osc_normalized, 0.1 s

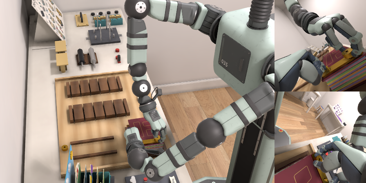R 361 -78 84, -1 0 -100, -12 99 0, 12, tips 11 28 103, 21 47 104, 7 58 106, -8 34 50. L 436 -113 75, -34 -50 -80, 7 83 -55, 0, tips 18 -37 68, 17 -33 102, 5 -36 63, -8 -34 56. Base. Camera 905 812 1087, -36 -71 -60, -89 45 1

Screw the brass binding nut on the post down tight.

[0.000, 0.000, 0.000, 0.000, 0.000, 0.000, 1.00, -0.014, -0.073, 0.024, 0.010, 0.016, 0.003, 0.013, 0.059, 0.021, 0.000, 0.000, 0.008, 0.000, 0.000, 0.000, 0.000, 0.000, 0.000, 1.00, 0.000, 0.000, 0.000, 0.007, 0.012, -0.009, 0.000, 0.000, 0.000, 0.000, 0.000, 0.000, 0.000, 0.000, 0.000]
